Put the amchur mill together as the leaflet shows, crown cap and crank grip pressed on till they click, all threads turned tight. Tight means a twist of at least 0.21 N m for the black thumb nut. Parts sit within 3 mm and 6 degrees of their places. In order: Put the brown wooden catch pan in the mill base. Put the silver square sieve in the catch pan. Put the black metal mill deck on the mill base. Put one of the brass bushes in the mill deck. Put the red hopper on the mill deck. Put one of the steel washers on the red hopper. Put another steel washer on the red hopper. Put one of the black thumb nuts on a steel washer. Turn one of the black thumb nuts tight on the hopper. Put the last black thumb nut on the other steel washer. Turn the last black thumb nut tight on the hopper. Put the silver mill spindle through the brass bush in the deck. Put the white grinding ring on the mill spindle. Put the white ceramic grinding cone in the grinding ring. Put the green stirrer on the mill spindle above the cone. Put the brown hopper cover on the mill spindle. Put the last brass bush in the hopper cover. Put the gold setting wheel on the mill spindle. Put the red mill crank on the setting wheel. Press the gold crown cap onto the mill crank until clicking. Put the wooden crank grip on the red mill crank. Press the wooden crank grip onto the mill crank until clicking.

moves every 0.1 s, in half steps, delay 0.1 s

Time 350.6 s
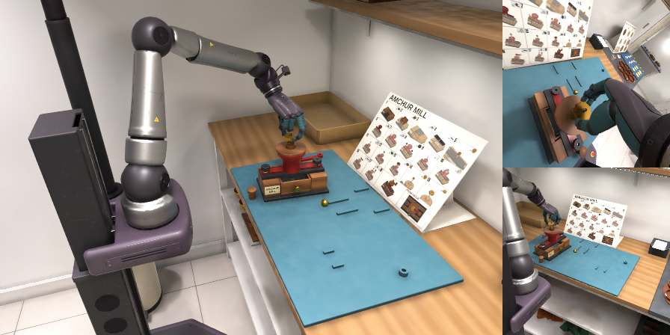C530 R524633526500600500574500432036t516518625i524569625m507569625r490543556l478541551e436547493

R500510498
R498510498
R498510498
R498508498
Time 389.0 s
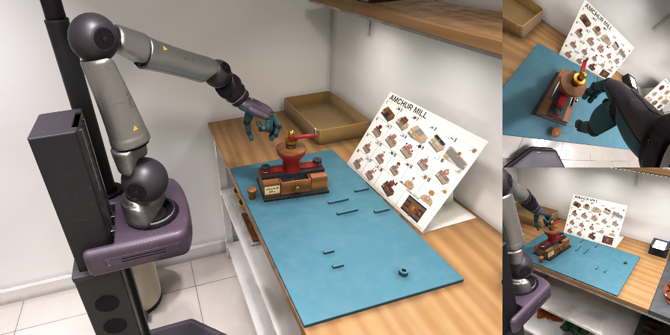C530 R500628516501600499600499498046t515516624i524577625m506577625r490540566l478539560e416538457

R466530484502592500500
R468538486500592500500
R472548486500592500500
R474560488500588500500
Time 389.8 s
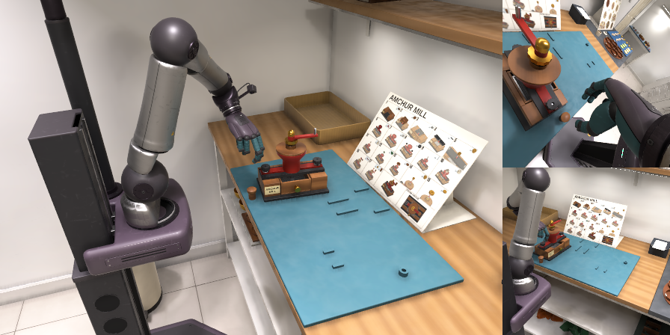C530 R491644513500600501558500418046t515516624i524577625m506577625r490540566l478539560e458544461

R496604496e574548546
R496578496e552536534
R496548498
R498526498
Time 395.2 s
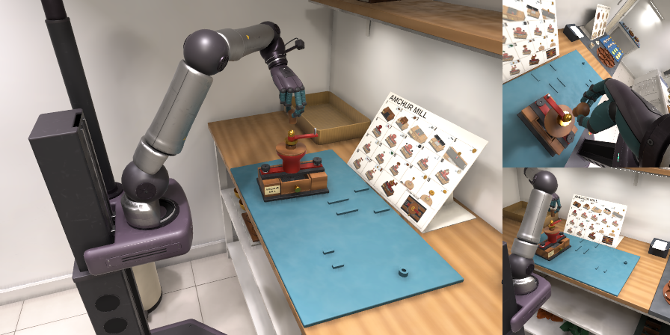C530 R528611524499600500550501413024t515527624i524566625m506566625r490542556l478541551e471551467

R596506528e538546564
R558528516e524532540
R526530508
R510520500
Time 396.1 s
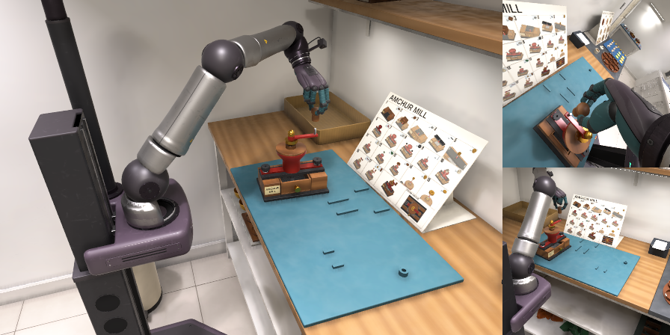C530 R543613529500600500549500413024t515527624i524566625m506566625r490542556l478541551e479559478

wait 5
R498502498
R498506500498500502500
R500512500
R500512500
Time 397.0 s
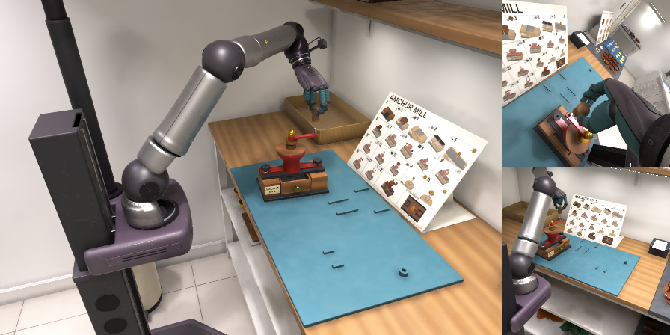C530 R544614529500600500549500413024t515527624i524566625m506566625r490542556l478541551e479559478

R500514500498500502500
R500514500498500502500
R500514500496500504500
R500512500
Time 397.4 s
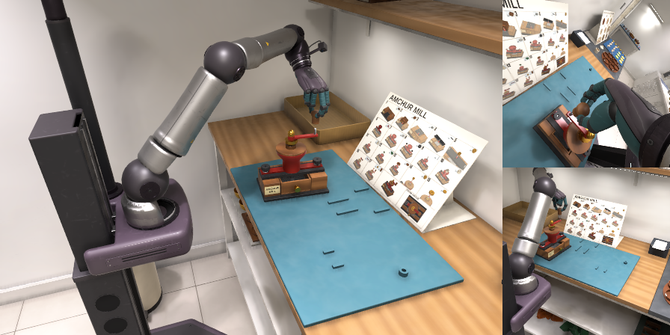C530 R544616530499600499549499413024t515527624i524566625m506566625r490542556l478541551e480561479

R500512500t500520494r500501500l500501500
R500512498
R498510498
R498508498
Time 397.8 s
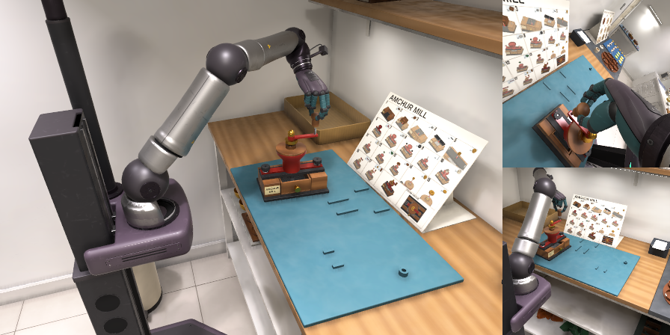C530 R544618530497600497549499413024t514527624i524566625m506566625r490542556l478542551e481562480

R498506498
R498506496
R498506496
R498506496
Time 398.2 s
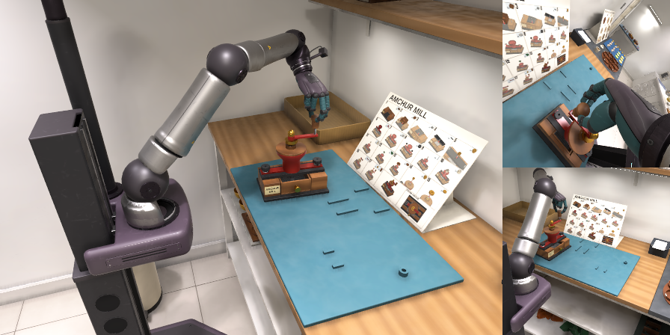C530 R544620530497600497549499413024t514527624i524566625m506566625r490543556l478542551e481562480

R498506498
R498510498
R498512498
R498514498
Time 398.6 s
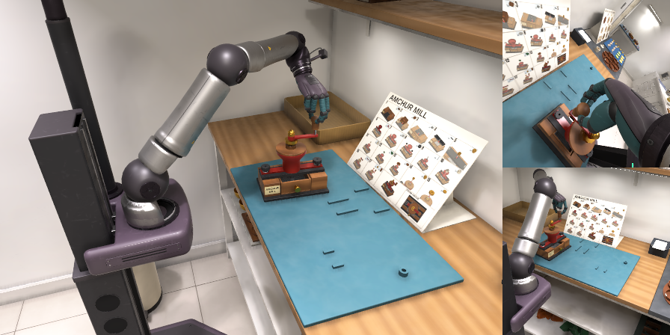C530 R544621530497600497549499413024t514527624i524566625m506566625r490543556l478542551e481562480

R498510496
R498508496
R498506496
R498506498
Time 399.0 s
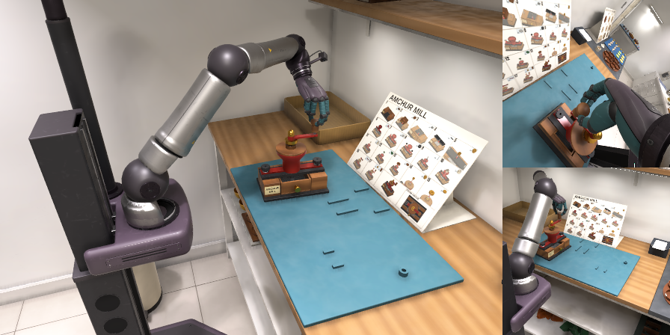C530 R544623530497600497549499413024t514527624i524566625m506566625r490543556l478542551e481562480

R498506498
R498506498
Rt502520495i499489497
hold
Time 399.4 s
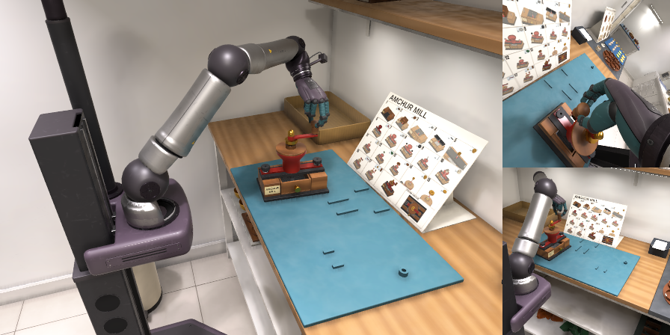C530 R544624530497600497549499413024t514527624i524566625m506566625r490543556l478542551e482563480

hold
hold
Rt502517496i498491498m500491497
Rt501506499i499497499m500497499
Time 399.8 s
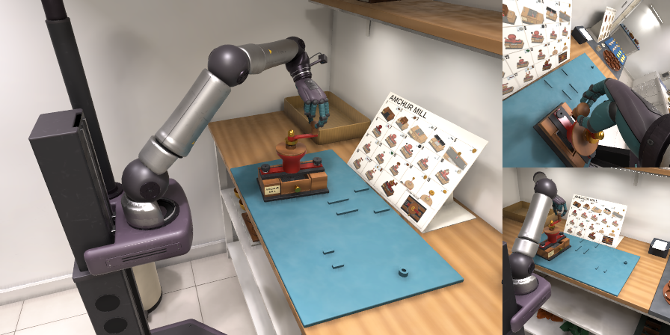C530 R544625530497600497549499413024t514526624i524566625m506565625r490543556l478542551e482563480

Rt500499500i500501500m500501500
Rt500497500i500503500m500503500
Rt500496500i500505500m500505500
Rt500493500i500508500m500508500r500499504l500500502
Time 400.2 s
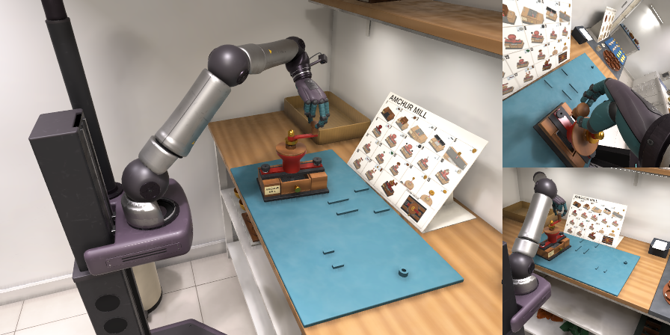C530 R544625530497600497549499413030t514523625i524568625m506568625r490543556l478542551e482563480

Rt500495500i500506500l501498505
Rr500497504l500499503
Rt501500500r500499505l501498505
Rm501500500r500499505
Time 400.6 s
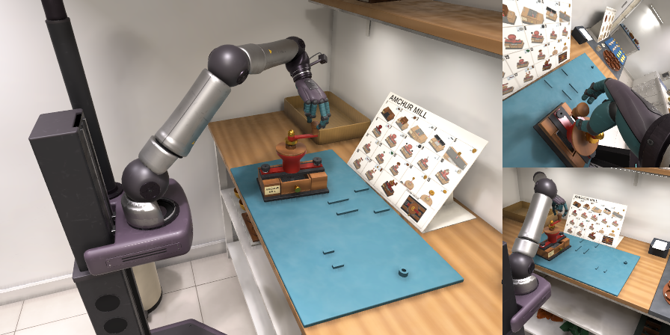C530 R544625530497600497549499413042t514518625i524575625m506575625r490540561l478540555e482563480

Rr500501503
R498488496r500500502l500500502
R498476496
R498464496r500500501
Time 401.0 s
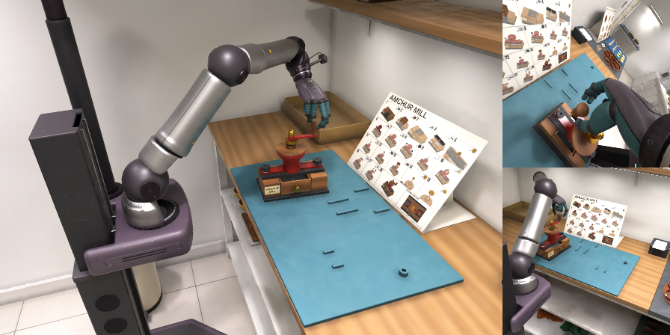C530 R544624530497600497549499413041t515519625i524575625m507575625r490540565l478539559e482563480

R498460498
R498468498
hold
hold
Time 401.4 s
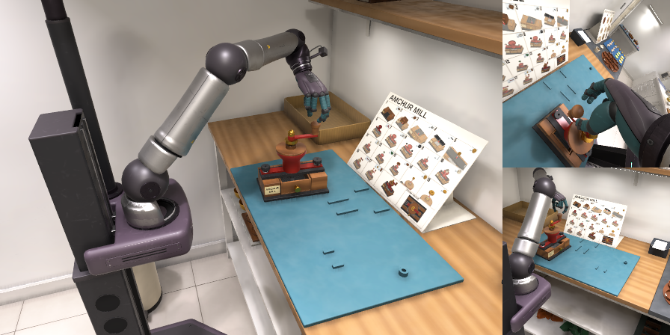C530 R544619530497600497549499413041t515519625i524575625m507575625r490540566l478539560e480562481

hold
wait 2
Rt500497500i499504501m499497499
Rt500489501i497514502m498484489
Rt500478501i495521501m499471470
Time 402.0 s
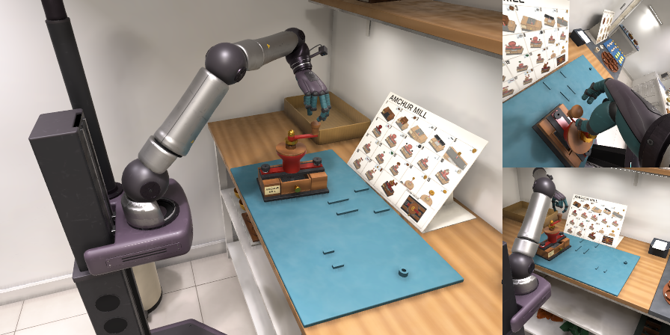C530 R544618530497600497549499413043t515517625i523578626m506573624r490540566l478539560e480561481

Rt500474498i494524497m500475459
Rt500481497i494517496m501487464
Rm501496483
Ri498503499m501498493
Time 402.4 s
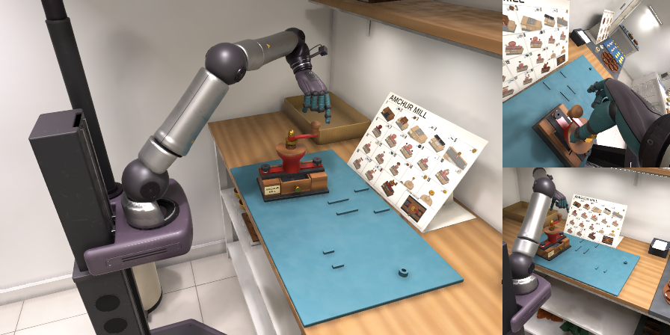C530 R544618530497600497549499413069t515490624i516604624m506544579r490540566l478539560e480561481

Rm500500496
Rt500502500i500496501m500501497
R500498494508500504500t500511501i500489502
R500500490518502510500t500515501e512498472
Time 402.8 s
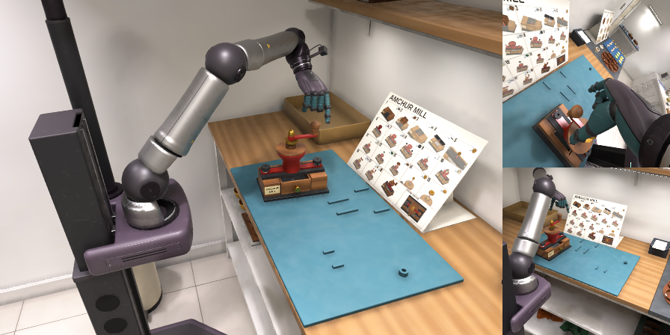C530 R544618530497600497549499413069t515490623i515603624m506543574r490540566l478539560e480561481

R502504488530504516500t500507501i500492501
R502512486538506520500t500505500i500495500
R502518486546506522500i500499500
R502522488550506524500t500510500i500493501m500500499r500500499l501500499
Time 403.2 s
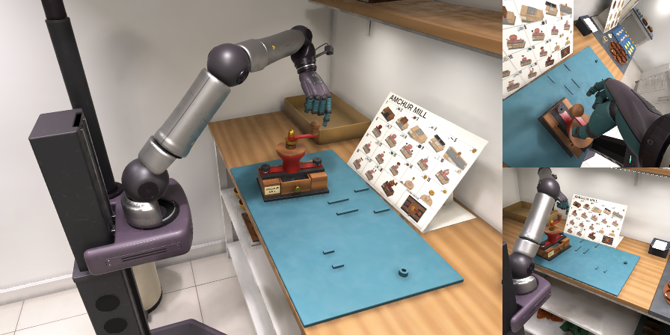C530 R544619530489599512547516413051t515502625i515592625m506544574r490540566l478539560e482561475

R502522488554506526500t500503500i500497500m500500499r500500501l501500500
R502524488556506526500t500511500i500488500m500500498r500500499l500500499e520508416
R502526486560508528500t500496500i500502499m500500501r500500501l500500501
R502528486562508528500m500500501
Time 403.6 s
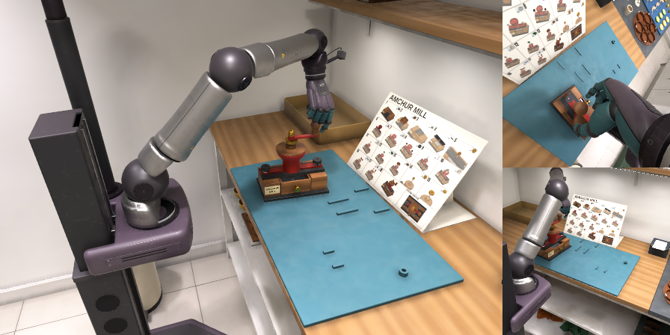C530 R544623529477589540540546421039t515510625i515584626m506544573r490540566l479539559e484560464

R502526486562508528500
R502526488562508526500
R502526490562508526500e526540404
R500524490562508526500e528550402
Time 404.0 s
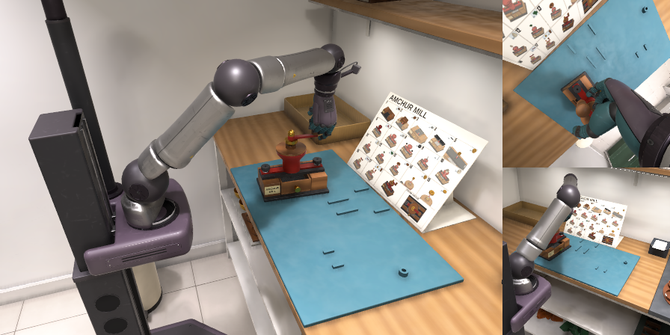C530 R544627529467567567527575439049t515503625i515590625m506544574r490540566l479539560e487563450

R500522490562508524500
R500520490560508524500
R500516492556506522500
R500512494552504520500t500502500i500496500
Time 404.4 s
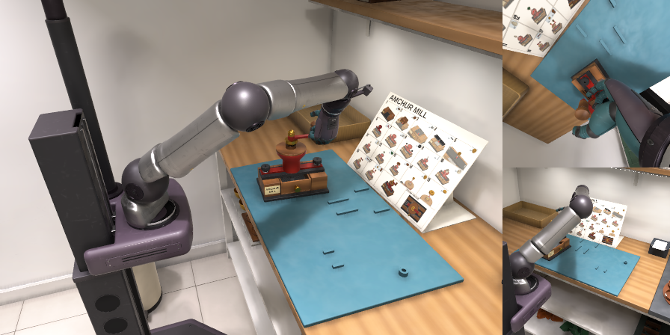C530 R544629528463540584515592463049t515503625i515590625m506544574r490540566l479539560e491571435

R498510496548504518500t500504500i500495500
R498508496544502516500t500504500i500494500
R498506498532502512500t500504500i500494500
Rt500504500i500494500
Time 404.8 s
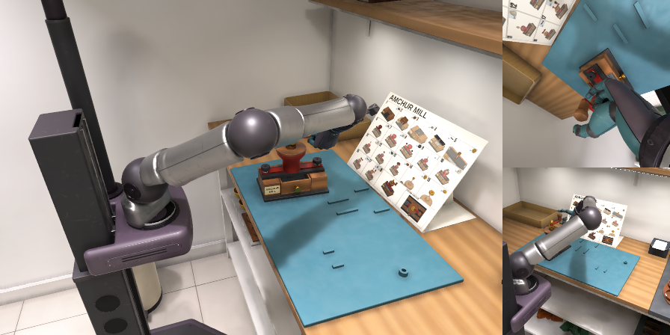C530 R544630528462510592503600491043t515507625i515585625m506544574r490540566l479539560e495581424

R498500498508500502500t500504500i500494500e506522488
Rt500503500i500495500
Rt500504500i500495500
Rt500504500i500495500
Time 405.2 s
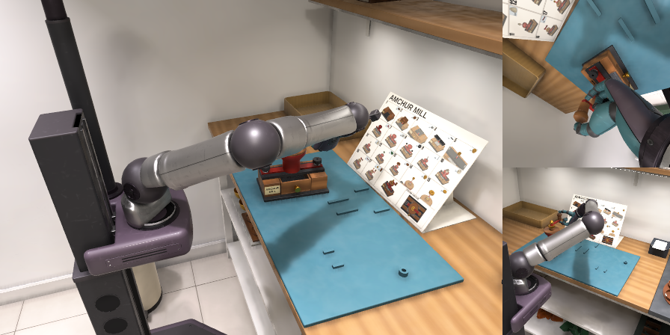C530 R544630528462504593502600497035t515511624i515578625m506544574r490540566l479539560e496586421

Rt500504500i500499500
Rt500503500i500497500r500500499l500500499
R498498500t501511499i501488498m500500498r500500498l500500498
Rt501520497i502479496m500500497r500500497l501500497
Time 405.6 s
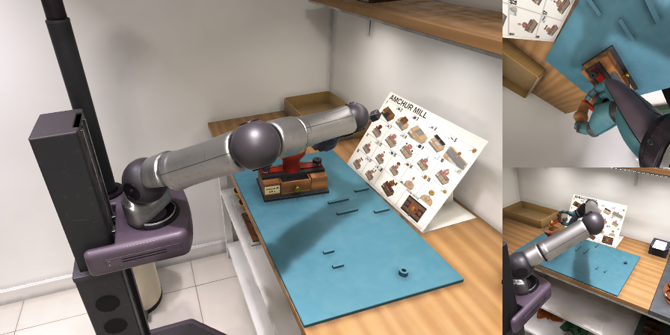C530 R544630528462504593502600497032t515513625i515577625m506544574r490540566l479539560e496586421

Rt502525495i503475494m500500497r500500497
Rm500500497r500500497l501500497
Rt502527494i503474493m500500497r500500497
Ri503473493m500500497r500500497l500500498
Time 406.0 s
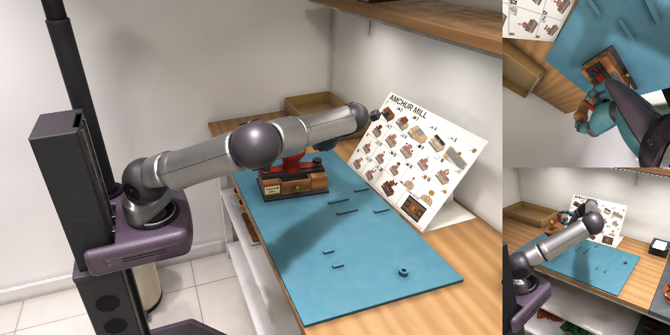C530 R544630528462504593502600497029t515515624i515575625m506544570r490540562l479539556e496586421

Rm500500497r500500497l500500498
Rm500500497l500500498
Rm500500497r500501497l500501498
Rm500500497l500501498
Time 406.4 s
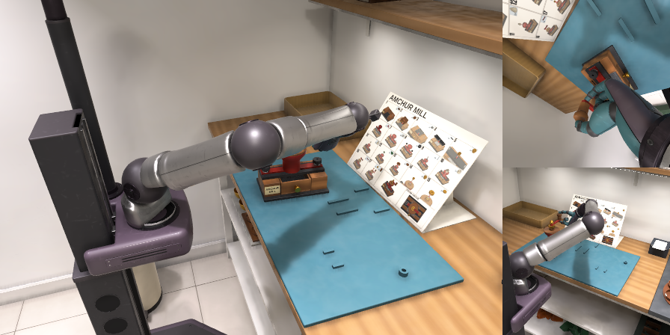C530 R544630528462504593502600497029t515516624i515574625m506544566r490540559l479540553e496586421

hold
Rm500501498r500501499l500501499
Rl500501499
Rr499501499l500501499
Rr499501499
Rr499501499
Rr500501499
hold
Rr500501500
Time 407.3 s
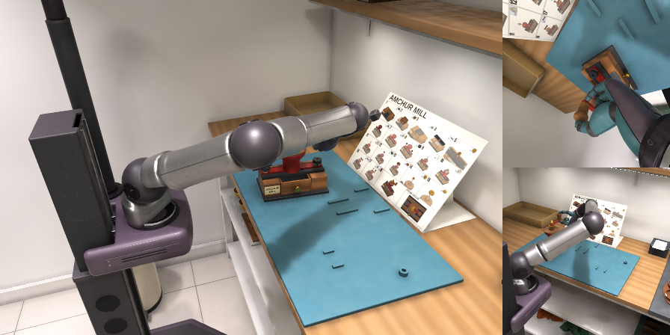C530 R544630528462504593502600497029t515516624i515574625m506545563r490543556l478542551e496586421

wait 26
R498500500
hold
Rt502525495
R496500500
hold
hold
hold
Rt502526494
hold
R496498496
R496498494
hold
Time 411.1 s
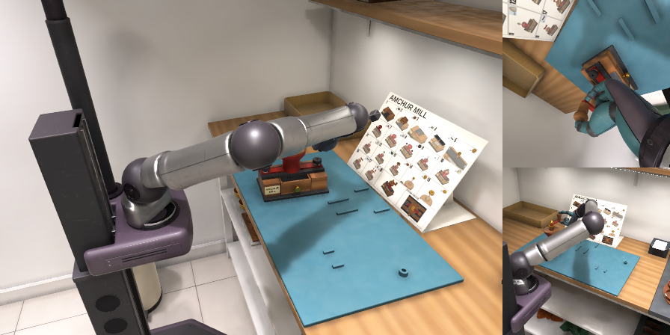C530 R544631528462504593502600497029t515515624i515574625m506545563r490543556l478542551e496586421

Rt501513498i501486497
Rt500499500i500499500
Rt500498500i500502500
Rt500497500i500504500
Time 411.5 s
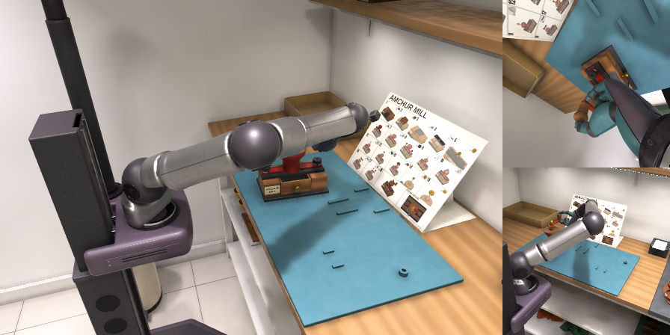C530 R544631528462504593502600497031t515514624i515575625m506545563r490543556l478542551e496586420

Rt500492500i500511500m500499503r500499502l500499501
Ri500512500m500499507r500500504l501497503
Rt500496500i500507500m500498507r500499505l500499504
Ri500501500m500500506r500499503l500499503
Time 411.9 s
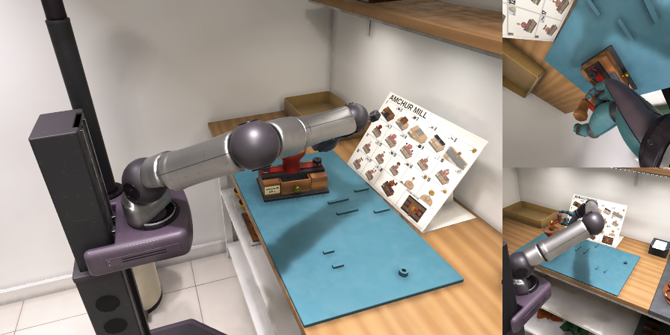C530 R544630528462504593502600497040t515508624i515583626m506544565r490542557l478541551e496586420

R502500490t500501500m500500505r500497504l500501504
R508498474r500498504l501499504
R516492452496500498500l501499504
R524482432488500496500r500500502
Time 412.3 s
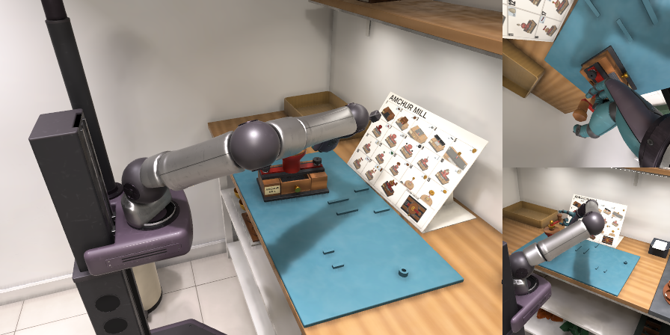C530 R544631526462504593502600497043t515507624i515587626m506543573r490540563l478540557e495586420

R528466424474500490500r500500502
R528448426462500484500e470436522
R522438438458500482500e470432532
R516440454462500486500
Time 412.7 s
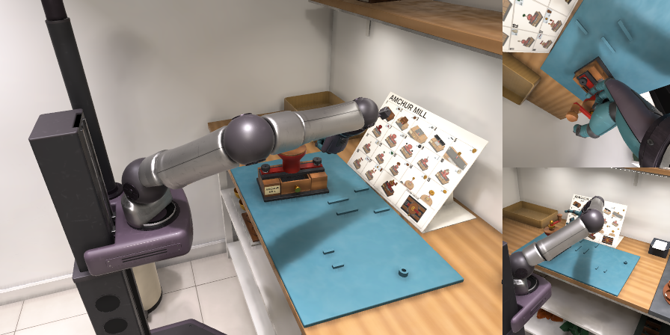C530 R549627515463515592506599486043t515507624i515587626m506543574r490540566l479539560e492580420

R510454468474500490500
hold
hold
hold
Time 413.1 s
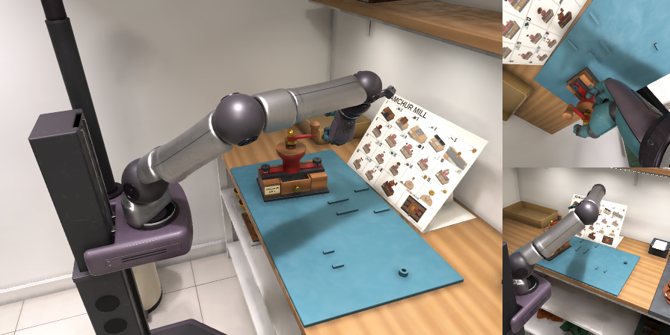C530 R551620509464532588512595470043t515507624i515586626m506543574r490540566l479539560e489573424

hold
hold
R494496512490500496500
R492494524478500492500
R488492538464500486500
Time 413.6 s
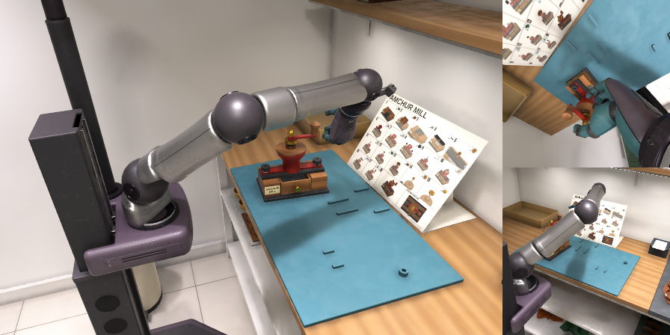C530 R552620509465534587513594469043t515507624i515587626m506543574r490540566l479539560e488572425

R484492548452500480500
R484490552444500478500
R482490554440500476500e488456604
R484492552438502474500e490466608
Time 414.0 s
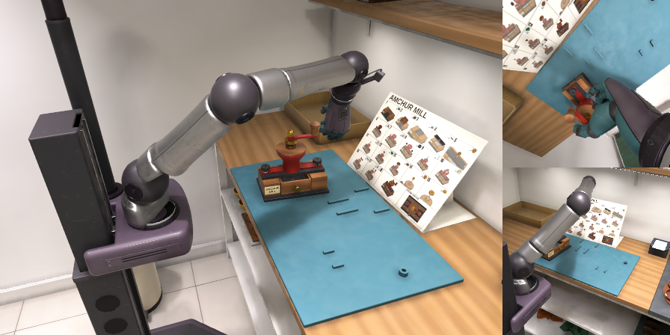C530 R550620515468555577521583449043t515507624i515586626m506543574r490540566l479539560e486565436

R484496550436502474500e492476610
R484500550436502474500e494488614
R484506550436500474500e498498614
R484516544440500474500e500506608
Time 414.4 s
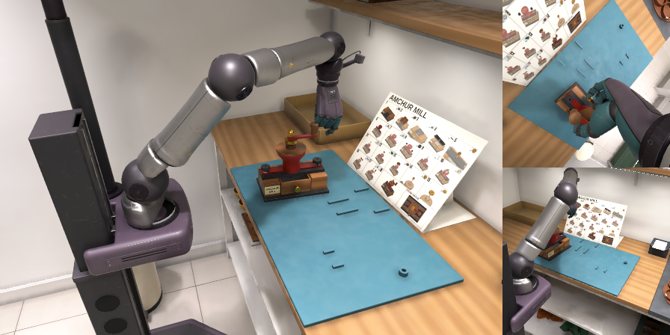C530 R548620522478581554530558424043t515507624i515586626m506543574r490540566l479539560e485560453

R486524536444500476500
R490528522456500482500
R494526512466500486500
R496520504478500490500
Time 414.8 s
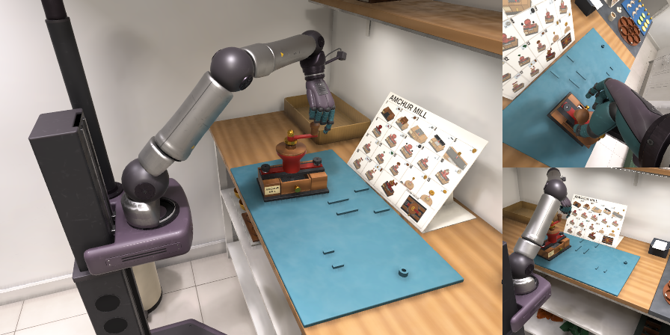C530 R546624528489596526536528411043t515507624i515586626m506543574r490540566l479539560e485561468

hold
hold
hold
R498500496
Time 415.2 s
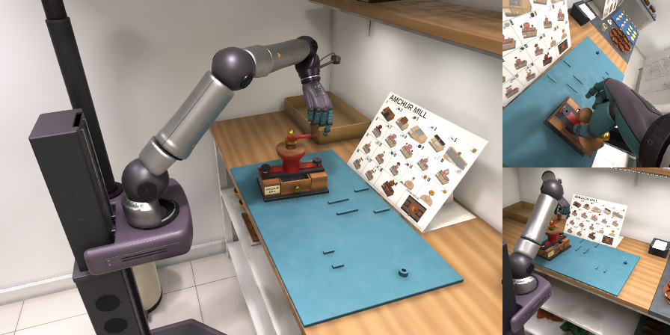C530 R546627528494598517537518409043t515507624i515586626m506543574r490540566l479539560e484562473

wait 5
R500498496
hold
hold
hold
R498498496
hold
hold
hold
